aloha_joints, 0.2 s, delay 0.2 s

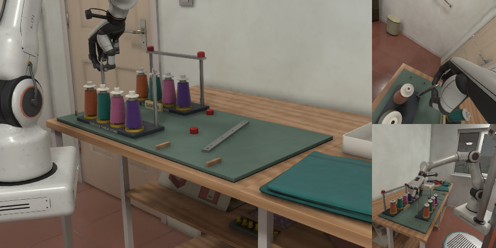R joints -57 16 96 22 64 -95, 272 556 169, 0 0 -100, -43 90 0, 1, tips 19 50 154, 28 81 157, 9 64 89, -15 61 80, -31 59 72. Torso joints 424. Base. Camera 281 -1173 466, 15 95 -28, 99 -17 -3
[-0.993, 0.274, 1.673, 0.387, 1.111, -1.664, 0.01, 0.019, 0.050, 0.154, 0.028, 0.081, 0.157, 0.009, 0.064, 0.089, -0.015, 0.061, 0.080, -0.031, 0.059, 0.072, 0.424, 0.000, 0.000, 0.000]

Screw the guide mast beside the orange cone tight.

[-0.981, 0.400, 1.498, 0.280, 1.422, -2.031, 0.04, 0.020, 0.048, 0.154, 0.027, 0.085, 0.157, 0.009, 0.064, 0.091, -0.015, 0.060, 0.080, -0.030, 0.059, 0.073, 0.424, 0.000, 0.000, 0.000]
